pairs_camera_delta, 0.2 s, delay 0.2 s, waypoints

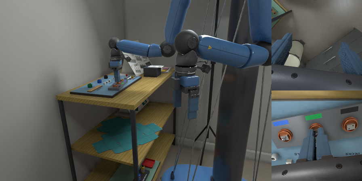R -117 -69 1179, 5 95 30, -21 31 -93, 8. L 167 64 636, 5 95 30, 24 28 -93, 94. Base. Camera 1200, -5 -95 -30

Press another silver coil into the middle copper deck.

R: position x=+0 y=+3 z=+1 grip=-8 | L: position x=+0 y=+1 z=+0 | base forward=+0 left=+0 turn_left=+0.0
